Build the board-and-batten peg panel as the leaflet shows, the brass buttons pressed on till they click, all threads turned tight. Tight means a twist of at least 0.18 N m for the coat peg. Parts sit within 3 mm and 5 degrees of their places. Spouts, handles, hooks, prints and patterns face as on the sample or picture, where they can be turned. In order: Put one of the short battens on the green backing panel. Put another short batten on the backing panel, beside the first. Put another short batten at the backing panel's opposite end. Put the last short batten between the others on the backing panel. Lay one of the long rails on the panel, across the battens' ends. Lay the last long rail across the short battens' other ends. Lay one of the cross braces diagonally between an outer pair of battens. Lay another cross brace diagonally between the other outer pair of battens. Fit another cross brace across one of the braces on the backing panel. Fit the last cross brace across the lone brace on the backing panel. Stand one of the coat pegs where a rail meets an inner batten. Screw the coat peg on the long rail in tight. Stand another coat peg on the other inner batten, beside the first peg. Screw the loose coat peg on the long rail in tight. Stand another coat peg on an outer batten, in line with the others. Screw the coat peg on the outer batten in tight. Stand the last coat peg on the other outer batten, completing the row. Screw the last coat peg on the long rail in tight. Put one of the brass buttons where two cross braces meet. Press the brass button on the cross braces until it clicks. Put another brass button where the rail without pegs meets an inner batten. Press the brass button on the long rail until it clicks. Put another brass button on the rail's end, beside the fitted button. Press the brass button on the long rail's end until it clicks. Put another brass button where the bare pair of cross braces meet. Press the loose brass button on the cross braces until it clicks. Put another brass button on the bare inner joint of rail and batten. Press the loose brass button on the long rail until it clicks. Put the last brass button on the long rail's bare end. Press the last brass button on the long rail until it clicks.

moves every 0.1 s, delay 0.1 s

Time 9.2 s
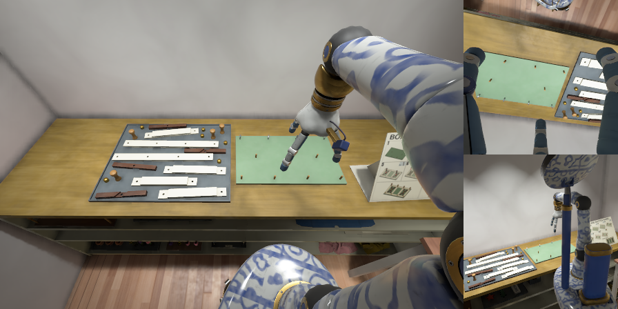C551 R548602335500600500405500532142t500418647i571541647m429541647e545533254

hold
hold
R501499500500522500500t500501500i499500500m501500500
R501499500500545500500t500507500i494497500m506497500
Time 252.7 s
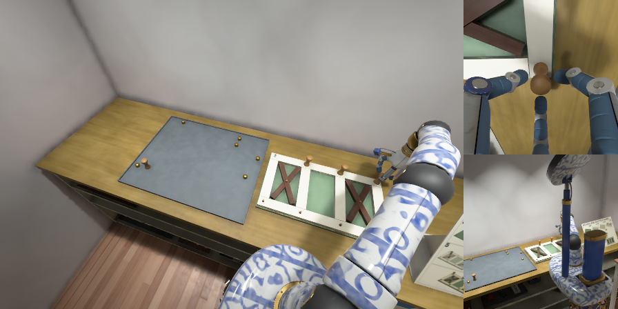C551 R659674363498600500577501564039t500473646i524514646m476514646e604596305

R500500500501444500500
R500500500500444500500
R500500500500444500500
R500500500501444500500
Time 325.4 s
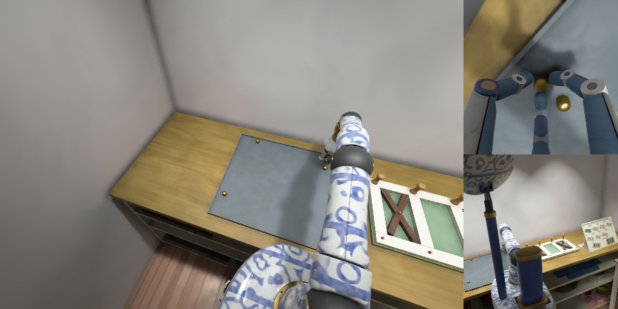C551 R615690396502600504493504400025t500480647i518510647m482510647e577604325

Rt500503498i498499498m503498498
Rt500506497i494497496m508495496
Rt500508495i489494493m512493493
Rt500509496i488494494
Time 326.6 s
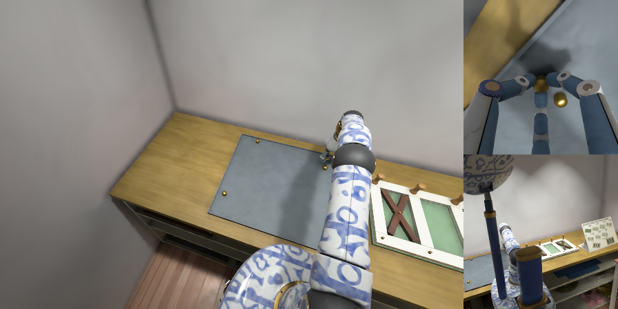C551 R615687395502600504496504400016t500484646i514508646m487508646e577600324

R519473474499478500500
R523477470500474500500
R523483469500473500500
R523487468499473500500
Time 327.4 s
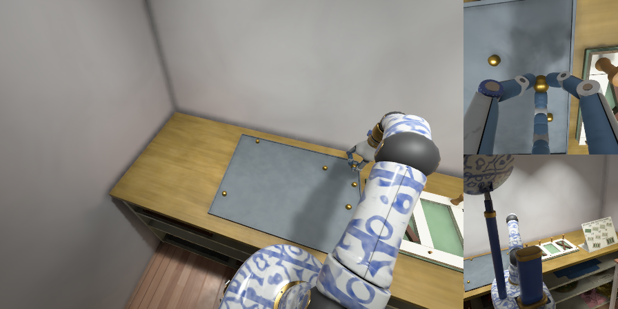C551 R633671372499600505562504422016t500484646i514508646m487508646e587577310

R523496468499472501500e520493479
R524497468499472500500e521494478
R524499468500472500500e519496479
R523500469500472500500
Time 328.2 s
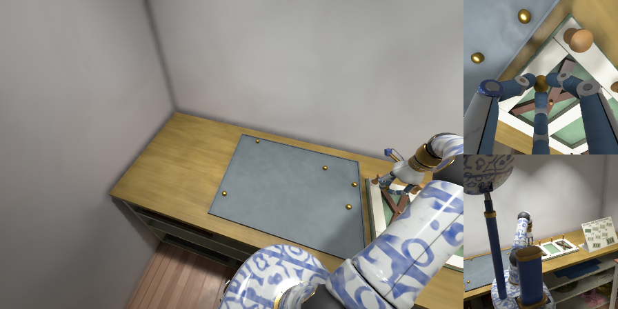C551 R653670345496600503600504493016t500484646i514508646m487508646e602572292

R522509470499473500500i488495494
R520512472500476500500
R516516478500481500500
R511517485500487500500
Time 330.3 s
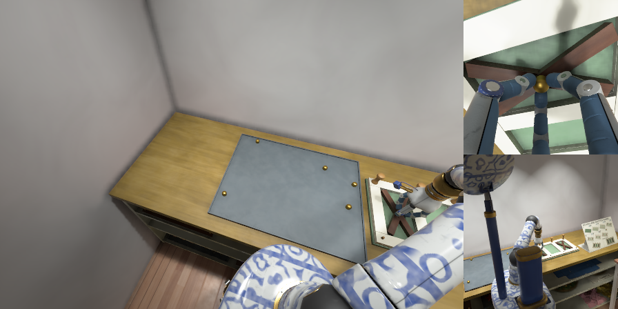C551 R665685328495600500590504544016t500485646i514508646m487508646e613581284

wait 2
R500500500t500507497i490495495m510495495
R499499500t500503499i495498498m505498498
Rt500499500i501500500m499500500
R500499500i501500500m499500500
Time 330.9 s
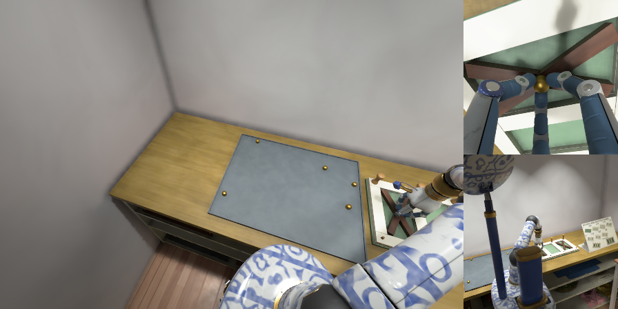C551 R665685328495600500590504544017t500484647i514509646m486509647e613581284

R500498500t500498500i501501500m499500500
R500497500t500498500i501501500m498501500
R500493500t500496500i503502500m497502500
R500489500t500503500i498498500m503498500
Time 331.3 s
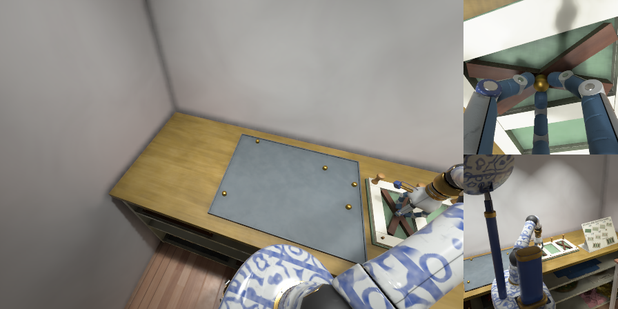C551 R665684328495600500590504544021t500482647i516510647m484510647e613581284

R500488499499500499500t500505500i496497500m505497500
R500490500
R500494501500499498500t500505500i495497500m505497500
Rt500505500i495497500m505497500
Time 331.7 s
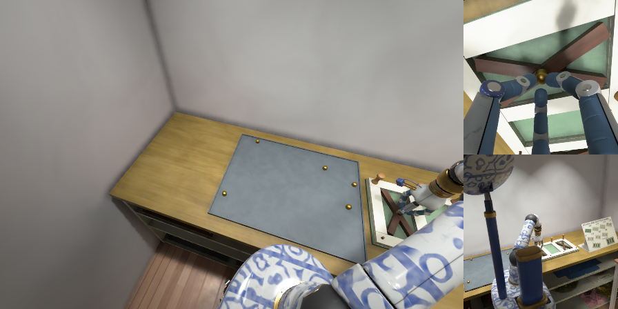C551 R665680328496600500590504544014t500485647i514508647m487508647e612578284

R500499500501500498500t500505500i495497500m505497500
R500501500t500505500i495497500m505497500
R500503499500500499500t500505500i495497500m505497500
R500505500m502498499
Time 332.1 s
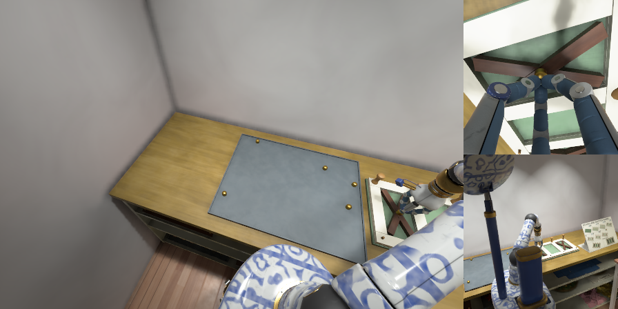C551 R665679328499600501590501544002t500491647i509505647m493505647e611576283

R500505500t500515492i482490488m519489487
R500505500t500511494i486492491m514491491
R500506499t500505498i494497497m507496497
R499508500t500504498
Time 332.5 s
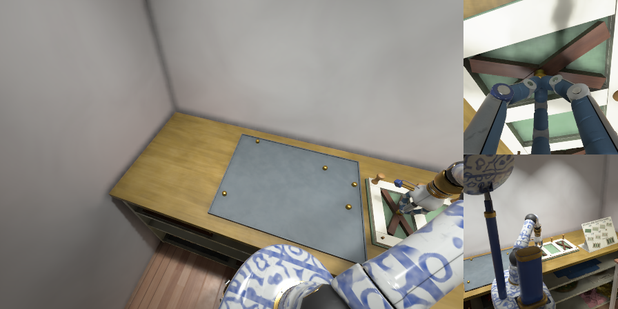C551 R666681328499600501590500544000t500494647i506503647m494504647e611577284

R499510500t500504498m506497497
R499512500t500517490i480489486m521488485
R499512499t500523486i473485479m527484478
Rt500520488i476487482m524486482
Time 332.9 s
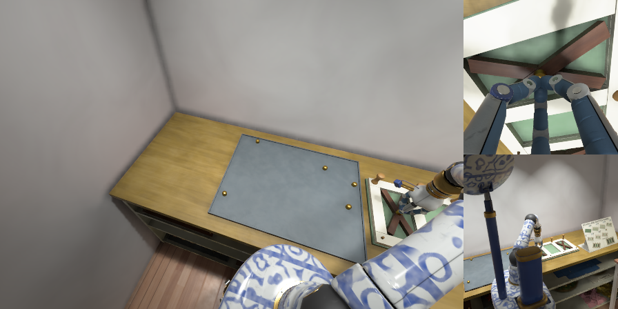C551 R666681328500600501590500544000t500493647i506503647m495503647e612577284

Rt500517489i478488484m522487484
Rt500518489i477488483m523486483
R499510499
R498500499t500510493i485492489m515492489
R497490500t500494498i502502497m498501497
R493483507500499500500t500483500i514508500m485508500
R486482514500498500500t500483501i515509501m484509501
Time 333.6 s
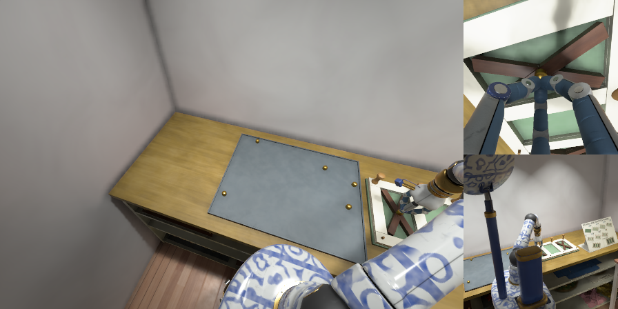C551 R665678328499600500590500544000t500491645i507503645m493504645e610576284

R478488524500497500500
R471492531500496500500e488493513
R465495537499495500500e486495516
R462497539499495500500
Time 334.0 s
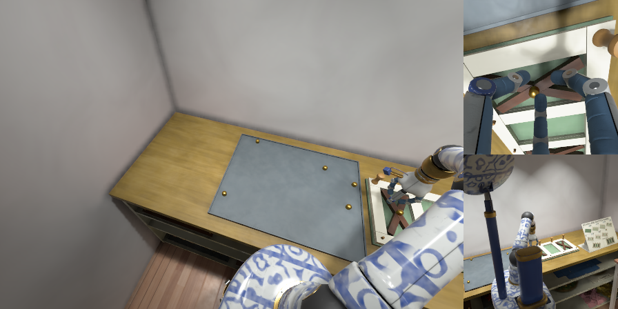C551 R655674339500600500587500549032t500476647i521512647m479512647e606572287

R461499541500495500500
R461500540500495500500
R461502540500495500500
R461503541500495500500
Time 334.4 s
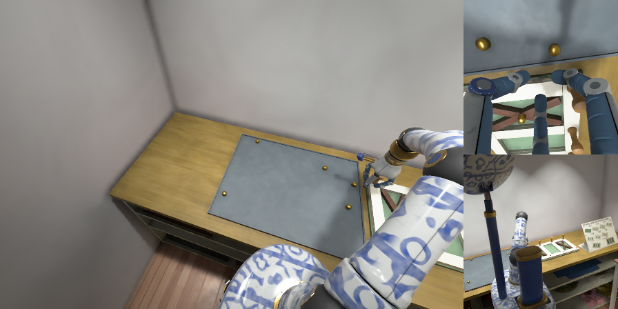C551 R638674356500600499583500555033t500475647i521512647m478512647e599572296

R461504541500494500500
R462505540501494500500
R464506538501495500500
R465508536500496500500
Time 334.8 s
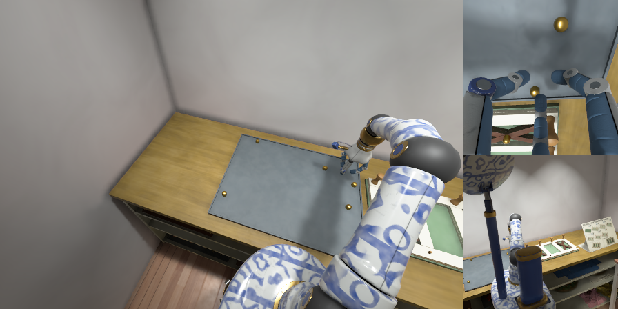C551 R621676373500600499579500562033t500475647i521512647m478512647e591576306

R472510529500496500500
R481510520
R490507510501499500500
hold
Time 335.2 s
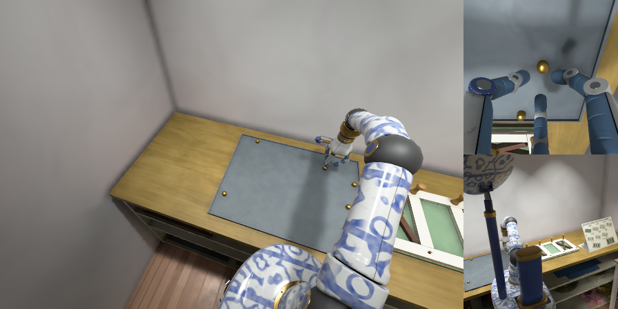C551 R611679384500600499576501565033t500475647i521512647m478512647e585584315

R500500500
R501499500
R501500500
R501504500
R501509500501500501500
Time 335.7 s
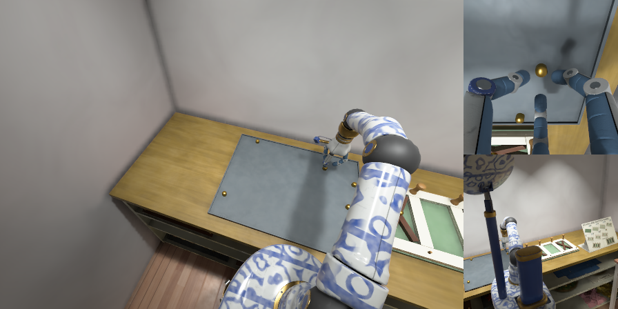C551 R610680385500600499576500565033t500475647i521512647m478512647e585584315

R501512500
R501513500
R501515500
R500516500t500504500i497499500m503498500
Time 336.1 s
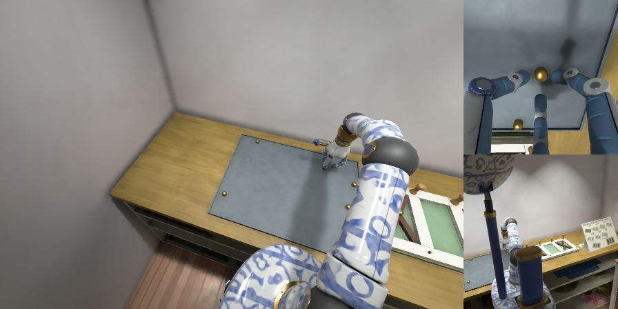C551 R611684385499600500576500565033t500475647i521512647m478512647e586587316

R500513500t500509500i492496500m508495500
R500508500t500513500i489494500m511494500
R500504500t500503499i497498499m504498499
R500502500t500506497i493496496m508496496
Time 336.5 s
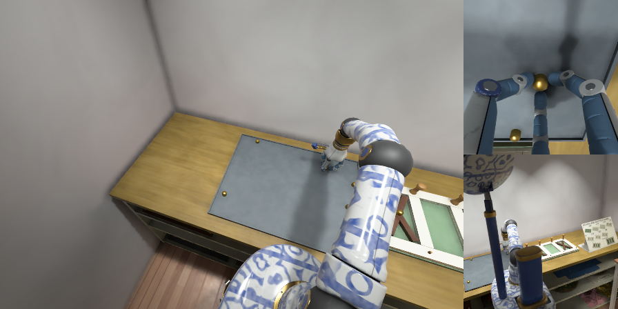C551 R611690385499600500576500565023t500481647i517510647m483510647e586590317

R500502500t500508495i489493493m511494493
Rt500509496
hold
hold
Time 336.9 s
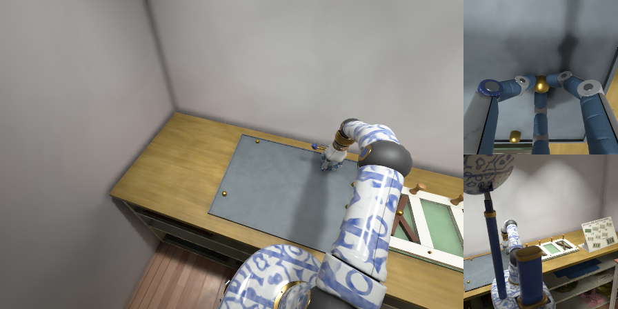C551 R611690385499600500576500565016t500485646i514508646m486508646e586590317

Rm510494495
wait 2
R502492497
R505483492500499500500
R511478482500498500500
R518479473500498500500e513475479
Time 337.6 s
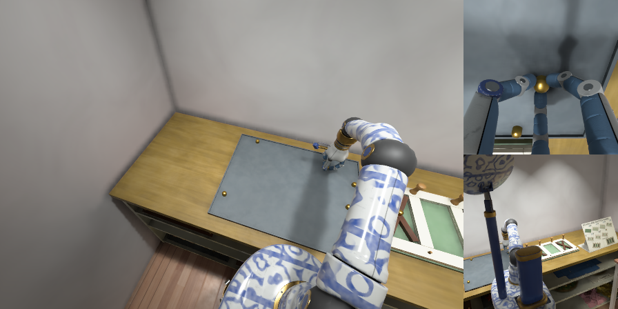C551 R612687383499600500575500566015t500485646i514508646m486508646e587587315

R525481463500497500500
R529484457499496500500
R531487454499496501500
R532490453499496501500
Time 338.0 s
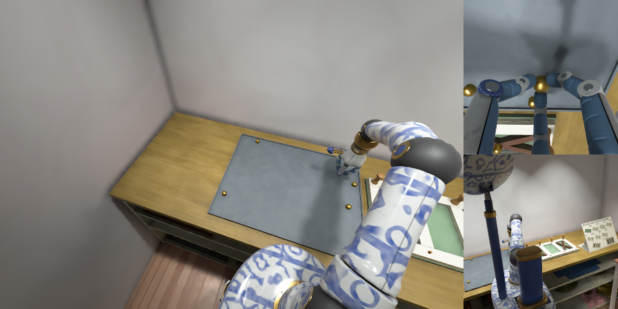C551 R622679369500600501572500569016t500485646i514508646m486508646e592575305

R531493453500497500500
R531494452500497500500
R532495452499496500500
R532497452499496500500
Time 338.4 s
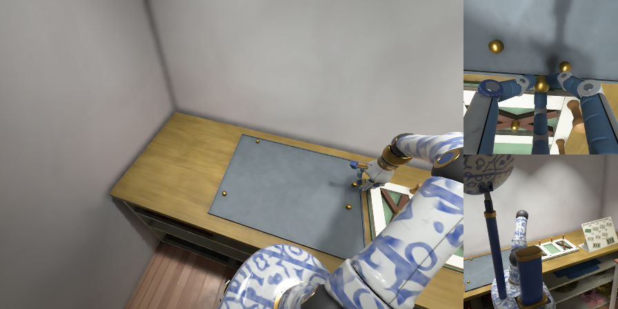C551 R635676349499600501568500573015t500485646i514508646m486508646e599568292

R531499453499496500500
R532499453500496500500
R532499452500496500500
R532500452499496500500
